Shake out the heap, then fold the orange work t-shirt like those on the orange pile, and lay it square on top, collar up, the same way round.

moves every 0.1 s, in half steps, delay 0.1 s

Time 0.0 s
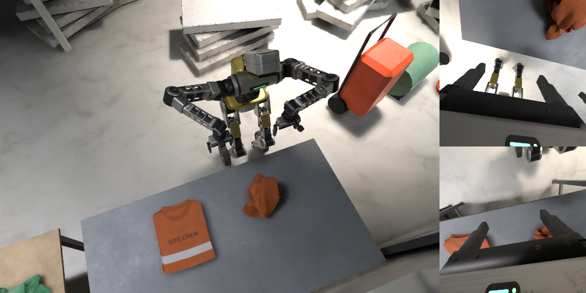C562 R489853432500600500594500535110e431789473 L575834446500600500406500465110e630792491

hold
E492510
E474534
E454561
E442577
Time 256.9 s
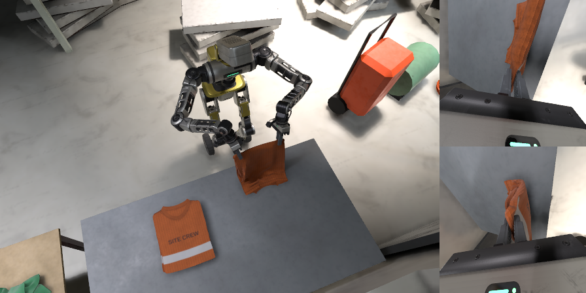C562 R517848414536587465470546583008e437829461 L569848434497587450469546583008e607825519

R506454485506500502500 L506456485506500502500
R505454487504500501500 L505454487506500502500
R505454487504500501500 L505452487506498502500
R502454488506500502500 L504452489506498502500
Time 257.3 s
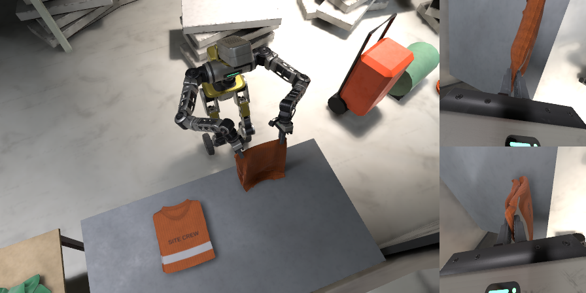C562 R518838411534588468469543585008e443822460 L570838431496589454467542585008e602819515

R503452492506500502500 L503452492506500502500
R501452496506500502500 L501452496506500502500
R500452500e518462504 L500452500
R499452504 L499452504
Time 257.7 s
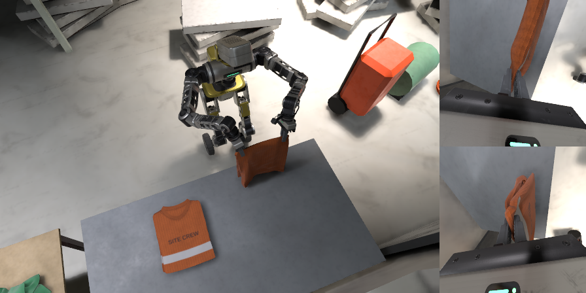C562 R518827410533590472468539587008e448815460 L571827430494590457467539586008e597812512

R497452509 L497452509
R495452513 L495452513
R492454516 L494454517e495470507
R491456520 L493458519e497472508
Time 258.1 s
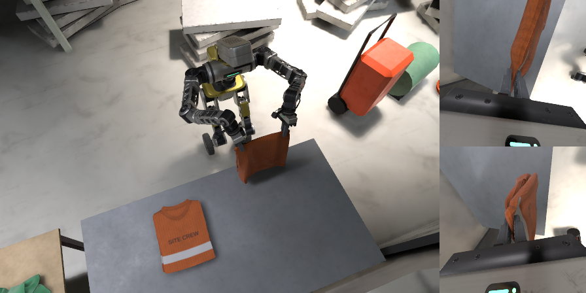C562 R517817413533590472469539587008e450809461 L569817432495590457467539586008e595806513

R494466517 L494466517e499480508
R495476513 L495476513
L497488508
R499496502
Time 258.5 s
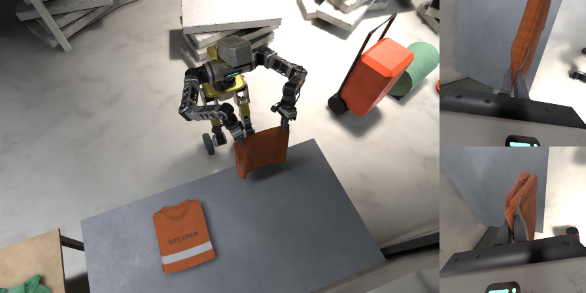C562 R516811416533590471468539586008e449806462 L568811435495590457467539586008e595802514

hold
hold
hold
hold
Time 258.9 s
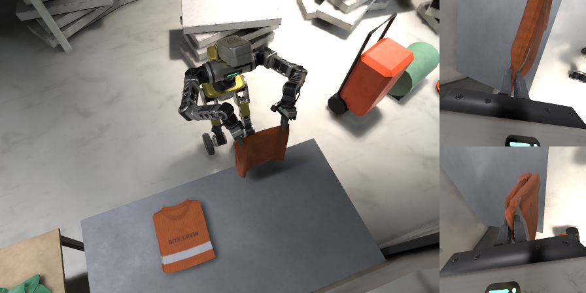C562 R516811416533590471469539587008e449806462 L568811435495590457467539586008e595802514

hold
hold
hold
hold
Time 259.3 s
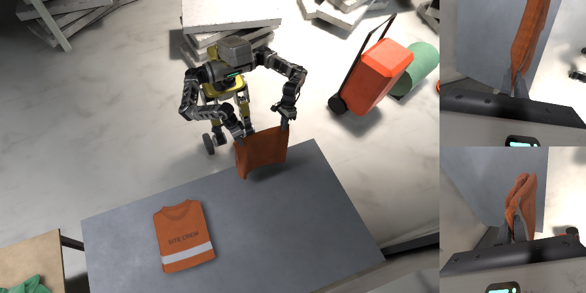C562 R516811415533590471469539587008e449806462 L568811435495590457467539586008e595803514

hold
hold
hold
hold
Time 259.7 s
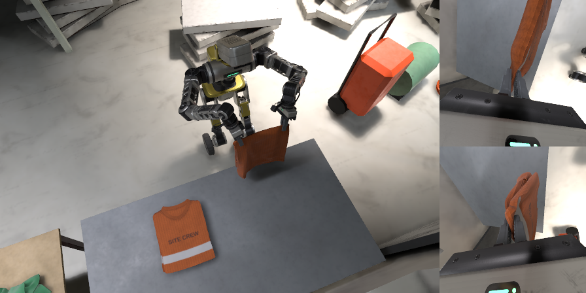C562 R516811416533590471469539587008e449806462 L568812435495590457467539586008e595803514

hold
hold
hold
hold
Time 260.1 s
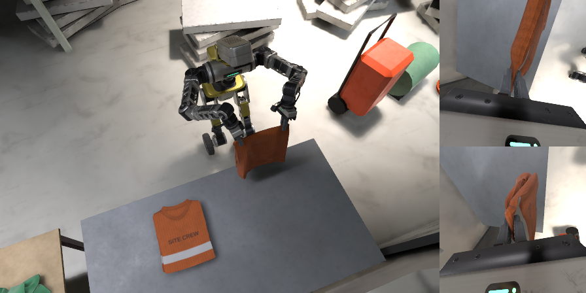C562 R516811415533590471469539587008e449806462 L568812435495590457467539586008e595803514

hold
R496498511 L498498510
R493496525 L494496523499500502500
R488494538498500499500 L490494539497500501500
R487494546 L488492549498500499500
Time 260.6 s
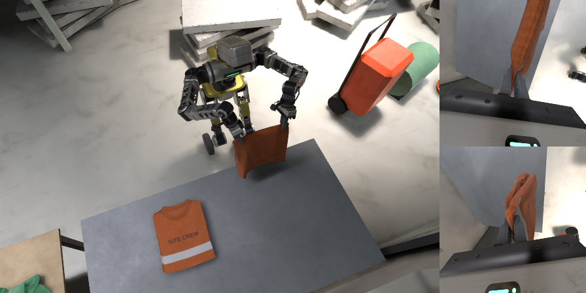C562 R515811419533590471469539586008e446807462 L567811439494590457467539586008e598804516

R486494550498500499500e462496505 L488492551498500499500
R485492552498500499500e459490508 L488494551498500499500
R485492552498500499500e465490508 L487494553498500499500e528496527
R487496553498500499500e467490509 L487494553498500499500e528486534
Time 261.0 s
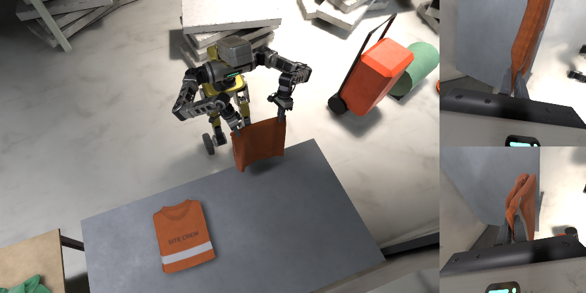C562 R512809430534589469469542585008e438805463 L565810450495589454467542585008e604804521

R487496553498500499500e466486511 L487496553498500499500e524488532
R485498552498500499500e471490510 L485498552498500499500e523490530
R486498550498500499500e473494509 L486500550498500499500e522486534
R486500550498500499500e472490511 L486500550498502499500e519488530
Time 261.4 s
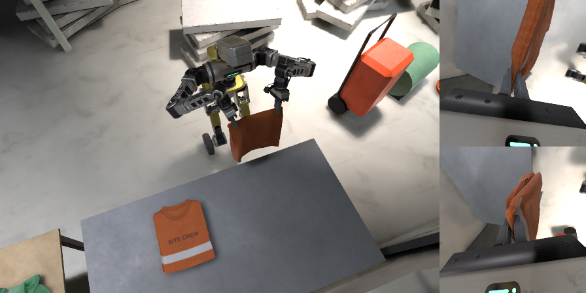C562 R509809440534588467470544585008e433804465 L562809460496588452467544584008e608802526

R486498550498500499500e471484515 L487498553
R485498552498498499500e474486514 L487498553498500499500
R487498553498498499500 L487498553
R487500553498500499500 L487498553498500499500e514488526
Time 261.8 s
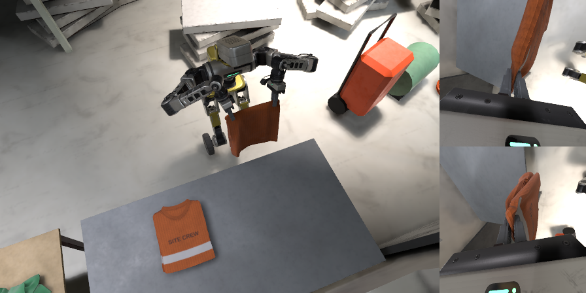C562 R506809453535587465470546583008e426801468 L559809473496587450468546583008e613800533

R485500552498500499500 L486500550498500499500e513480535
R485498552498500499500 L485500552498500499500e511484529
R486498550498500499500 L485498552498500499500e509490522
R488498551498500499500 L488500551498500499500
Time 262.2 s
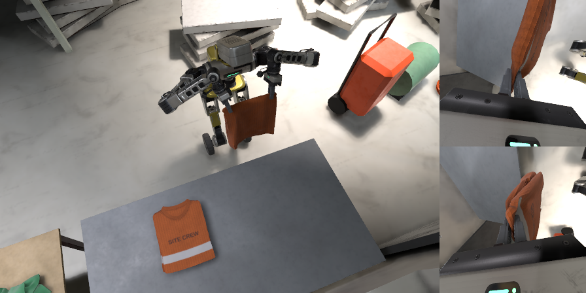C562 R503809465536586463470548582008e423799470 L556809484497585448468548582008e615797539

R485500552498500499500 L488500551498500499500
R485500552498500499500e486480516 L487500553498500499500
R486498550e481472523 L485498552
R487498553e487474519 L485498552500500500500
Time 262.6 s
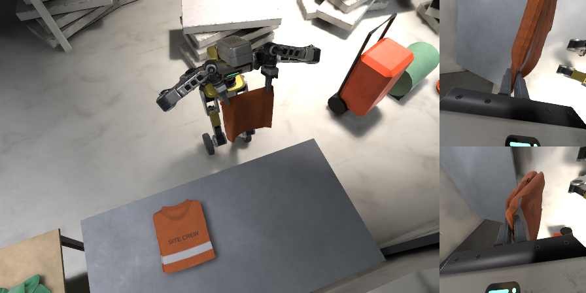C562 R500809475537585461471550582008e421797472 L553809494498584446468550581008e616795542

R487500553500500500500 L487500553
R486500550498500499500 L488500551500500500500
R489500541 L489500541
R492500529 L492500529500500500500
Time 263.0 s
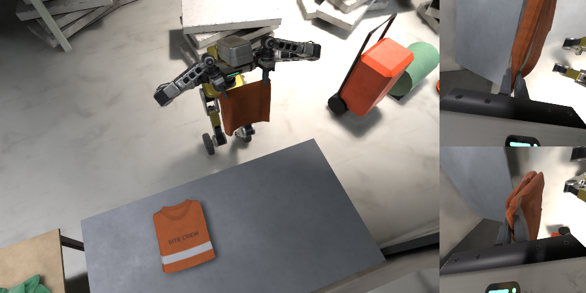C562 R497808487537584460471551581008e419791476 L550809507498584446469551580008e616792546

R497500514 L497500514
hold
R500500500 L500500500
hold
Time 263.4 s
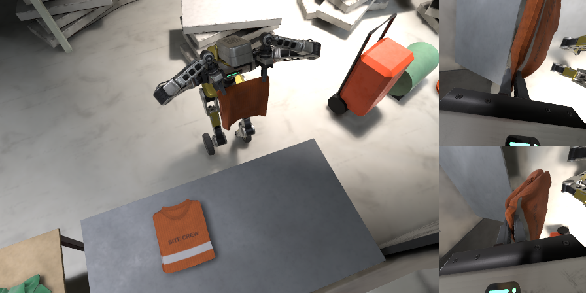C562 R496808490537584460471551581008e419790476 L549809510498584446469551580008e616791547

hold
hold
hold
hold
